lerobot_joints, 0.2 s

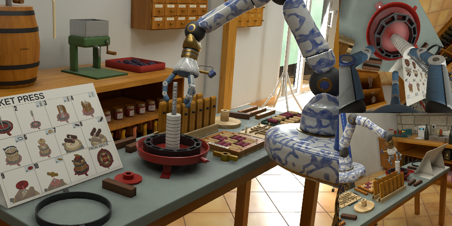R joints -11 24 11 100 24 53 -84, 471 261 210, -7 40 -91, -2 92 40, 81, tips 0 -58 146, 38 22 147, -38 21 147. Torso joints 519. Base. Camera -416 1544 572, 57 -78 -25, -80 -59 4
{"j1.pos": -11.5, "j2.pos": 24.4, "j3.pos": 11.5, "j4.pos": 100.3, "j5.pos": 23.5, "j6.pos": 53.1, "j7.pos": -84.1, "grip.pos": 57, "thumb_x.pos": 0.0, "thumb_y.pos": -57.8, "thumb_z.pos": 146.4, "index_x.pos": 38.1, "index_y.pos": 21.5, "index_z.pos": 147.0, "middle_x.pos": -37.7, "middle_y.pos": 21.3, "middle_z.pos": 146.7, "t1.pos": 518.8, "forward.pos": 0.0, "left.pos": 0.0, "turn_left.pos": 0.0}

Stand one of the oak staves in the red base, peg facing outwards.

{"j1.pos": -14.4, "j2.pos": 25.6, "j3.pos": 7.0, "j4.pos": 97.1, "j5.pos": 20.9, "j6.pos": 55.4, "j7.pos": -69.2, "grip.pos": 55, "thumb_x.pos": 0.0, "thumb_y.pos": -53.8, "thumb_z.pos": 146.9, "index_x.pos": 37.4, "index_y.pos": 21.9, "index_z.pos": 146.7, "middle_x.pos": -37.9, "middle_y.pos": 21.5, "middle_z.pos": 146.8, "t1.pos": 518.8, "forward.pos": 0.0, "left.pos": 0.0, "turn_left.pos": 0.0}
